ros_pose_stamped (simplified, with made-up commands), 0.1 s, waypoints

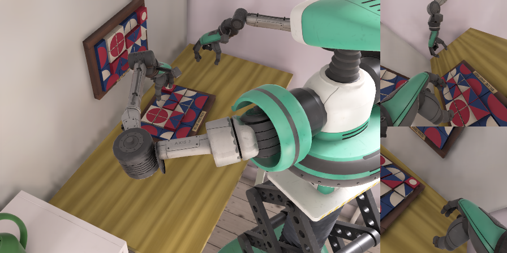R 650 -51 92, 0 0 -100, 81 59 0, 57, tips 15 11 125, 24 83 126, 6 83 125, -10 40 66, -21 39 60. L 520 216 148, 1 0 -100, -58 81 0, 57, tips 15 -11 125, 24 -82 125, 6 -82 126, -10 -40 66, -21 -39 60. Base. Camera -404 698 1045, 59 -37 -72, -53 -85 1
right_pose: {position: {x: 0.6502, y: -0.0507, z: 0.0925}, orientation: {x: -0.452, y: -0.892, z: 0.000, w: 0.000}}
right_gripper: {position: 0.0569}
right_thumb: {thumb_x: 0.0154, thumb_y: 0.0108, thumb_z: 0.1246}
right_index: {index_x: 0.0239, index_y: 0.0827, index_z: 0.1256}
right_middle: {middle_x: 0.0064, middle_y: 0.0826, middle_z: 0.1252}
right_ring: {ring_x: -0.0097, ring_y: 0.0404, ring_z: 0.0660}
right_little: {little_x: -0.0210, little_y: 0.0394, little_z: 0.0597}
left_pose: {position: {x: 0.5201, y: 0.2158, z: 0.1483}, orientation: {x: -0.306, y: 0.952, z: 0.000, w: 0.007}}
left_gripper: {position: 0.0566}
left_thumb: {thumb_x: 0.0147, thumb_y: -0.0108, thumb_z: 0.1245}
left_index: {index_x: 0.0236, index_y: -0.0823, index_z: 0.1255}
left_middle: {middle_x: 0.0062, middle_y: -0.0825, middle_z: 0.1257}
left_ring: {ring_x: -0.0095, ring_y: -0.0401, ring_z: 0.0657}
left_little: {little_x: -0.0211, little_y: -0.0392, little_z: 0.0597}
base: {forward: 0.0000, left: 0.0000, turn_left: 0.000}

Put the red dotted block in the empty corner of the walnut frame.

right_pose: {position: {x: 0.6508, y: -0.0507, z: 0.0917}, orientation: {x: -0.453, y: -0.892, z: 0.000, w: 0.000}}
right_gripper: {position: 0.0562}
right_thumb: {thumb_x: 0.0154, thumb_y: 0.0110, thumb_z: 0.1246}
right_middle: {middle_x: 0.0063, middle_y: 0.0808, middle_z: 0.1251}
right_ring: {ring_x: -0.0098, ring_y: 0.0404, ring_z: 0.0651}
right_little: {little_x: -0.0216, little_y: 0.0394, little_z: 0.0592}
left_pose: {position: {x: 0.5161, y: 0.2173, z: 0.1461}, orientation: {x: -0.305, y: 0.952, z: -0.002, w: -0.001}}
left_gripper: {position: 0.0563}
left_thumb: {thumb_x: 0.0147, thumb_y: -0.0110, thumb_z: 0.1245}
left_index: {index_x: 0.0236, index_y: -0.0821, index_z: 0.1255}
left_middle: {middle_x: 0.0062, middle_y: -0.0826, middle_z: 0.1257}
left_ring: {ring_x: -0.0095, ring_y: -0.0401, ring_z: 0.0660}
left_little: {little_x: -0.0208, little_y: -0.0392, little_z: 0.0597}
base: {forward: 0.0000, left: 0.0001, turn_left: 0.000}
